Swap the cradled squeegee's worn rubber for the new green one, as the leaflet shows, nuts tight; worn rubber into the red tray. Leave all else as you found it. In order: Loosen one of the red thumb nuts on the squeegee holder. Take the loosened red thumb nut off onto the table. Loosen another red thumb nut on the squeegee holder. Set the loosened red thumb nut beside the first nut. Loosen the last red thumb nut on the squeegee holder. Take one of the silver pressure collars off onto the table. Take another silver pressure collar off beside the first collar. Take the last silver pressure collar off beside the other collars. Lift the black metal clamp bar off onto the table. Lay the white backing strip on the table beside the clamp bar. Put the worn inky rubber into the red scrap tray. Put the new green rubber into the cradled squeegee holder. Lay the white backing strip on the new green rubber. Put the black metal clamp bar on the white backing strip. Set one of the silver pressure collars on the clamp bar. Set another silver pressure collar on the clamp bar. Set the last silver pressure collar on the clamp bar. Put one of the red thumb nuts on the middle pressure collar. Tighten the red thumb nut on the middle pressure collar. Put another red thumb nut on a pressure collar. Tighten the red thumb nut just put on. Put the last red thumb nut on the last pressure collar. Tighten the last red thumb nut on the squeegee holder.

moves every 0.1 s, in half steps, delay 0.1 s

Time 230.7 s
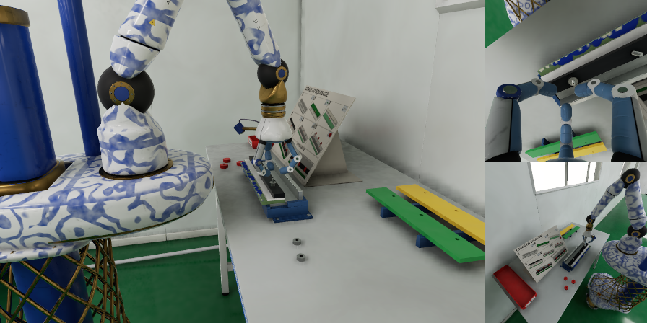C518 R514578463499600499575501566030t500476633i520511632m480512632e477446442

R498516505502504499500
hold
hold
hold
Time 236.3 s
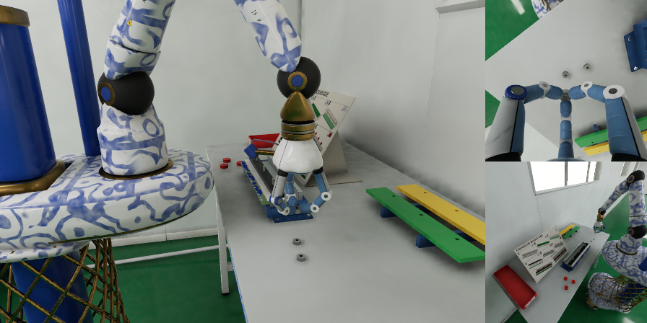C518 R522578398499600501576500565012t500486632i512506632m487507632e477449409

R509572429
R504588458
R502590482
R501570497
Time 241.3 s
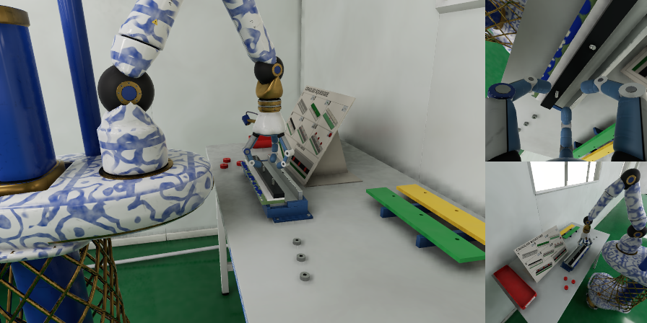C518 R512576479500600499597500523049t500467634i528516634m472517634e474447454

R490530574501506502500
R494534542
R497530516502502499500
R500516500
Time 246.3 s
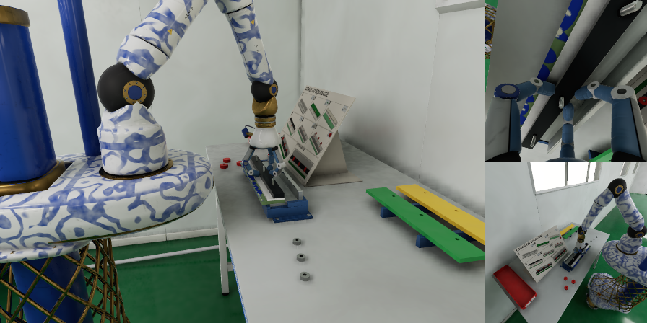C518 R510590492500600500598500518029t500474633i516513630m484513630e481456466

R499482498
R500468500
R500460500t500514491i500489497m499489497
R500454500
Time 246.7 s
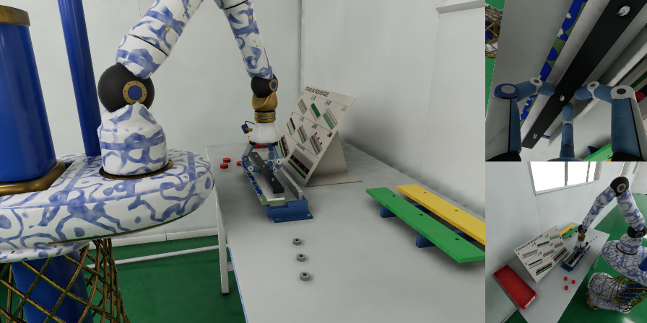C518 R510584492500600500598500518029t500474633i516513631m484513631e478453463

R503454497
R514462478
R527474457
R540486433
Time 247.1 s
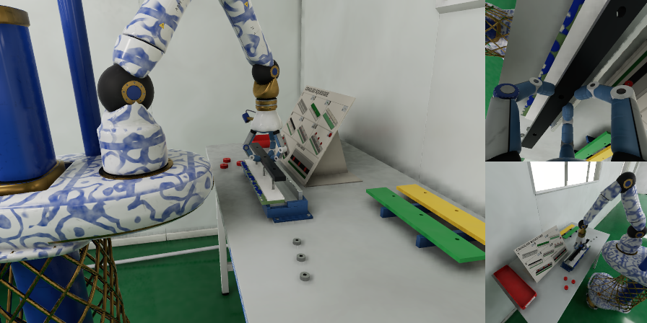C518 R513577487500600500598500518029t500473633i516513631m484513631e475449458

R551494416
R555498409
R556500406
R554498407
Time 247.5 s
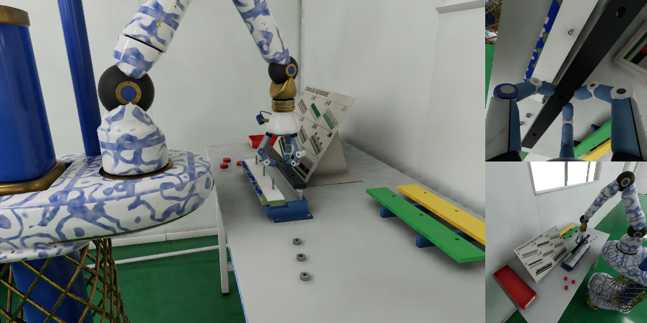C518 R524576469500600500598500518029t500473633i516513631m484513631e480449448

R554498407
R554498407
R554500407
R554498407
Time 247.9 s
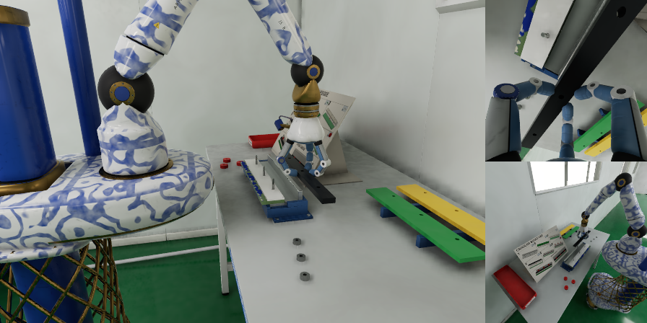C518 R536576449500600500598500518029t500473633i516513631m484513631e486451438

R554498407
R554498407t500515490i501489497m499489498
R555498409
R555498409
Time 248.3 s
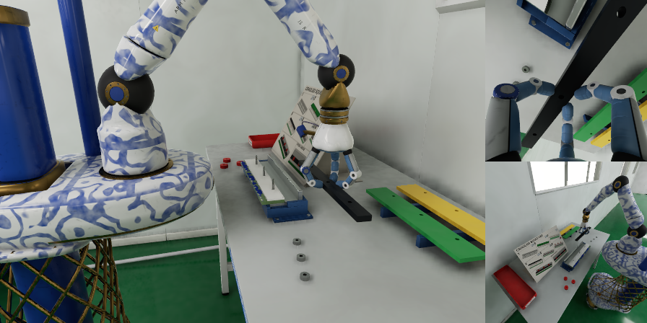C518 R548576430500600501598500518029t500473633i516513631m484513631e491456429

R554500407
R555508409
R552522414
R543548428
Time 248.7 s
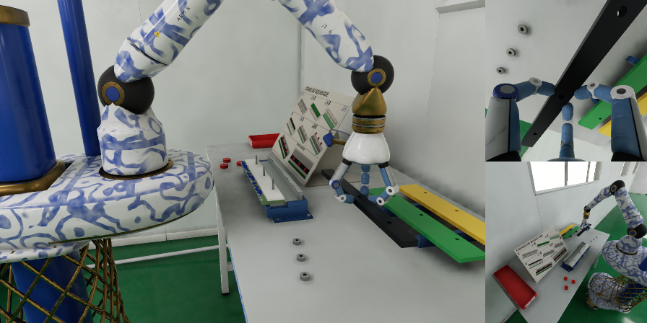C518 R559579411499600501598500518029t500473633i516513631m483513631e498464419

R531570444
R518582468
R509580488
R502560499
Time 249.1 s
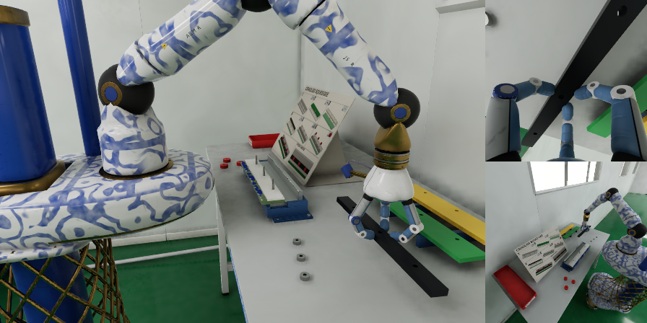C518 R564595402499600501598501518029t500473633i516513631m483513631e507477414

R499538503
R499516503
hold
hold
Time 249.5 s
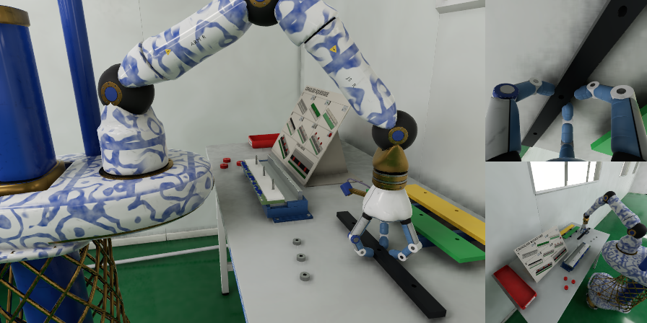C518 R564600402500600500598500518029t500473633i516513631m483513631e508480413

R498498501
hold
R500498500499502498500
R500500500
R501502502499500496500
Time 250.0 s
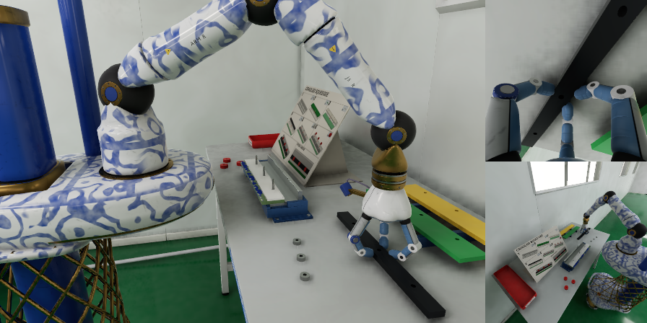C518 R564601403501600500598499517029t500473633i516513631m483513631e508480413

R501504502498498494500
R501504502498498494500
R500504500499500496500
R500506500
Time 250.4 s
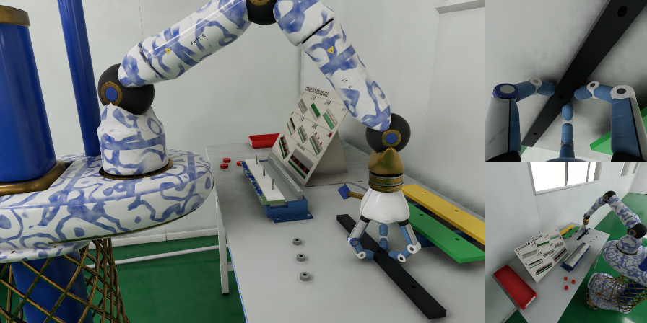C518 R564602403504600499598496518029t500473633i516513631m483513631e508479414

R500506500
R500498500
hold
hold
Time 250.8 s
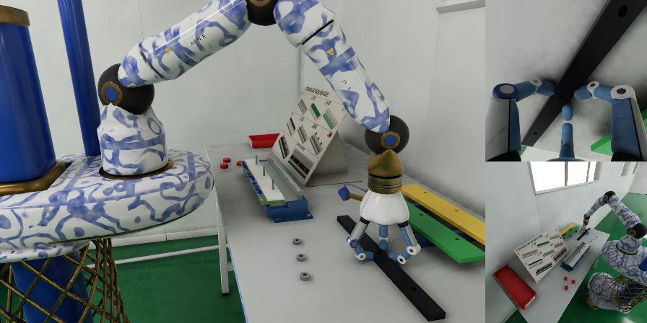C518 R565602403505600499598496518029t500473633i516513631m483512631e508480414

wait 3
Rt500515491i500491498m501491497
R500500500t500507496i500497499m501496498
R500502500t500499500i500499500m500499500
R500500500i501500500m499500500
Rt500498500i502501500m498501500
R498498501t500498500i503501500m497501500
Rt500497500i504502500m496502500
R500496500t500494502i510504502m489504502
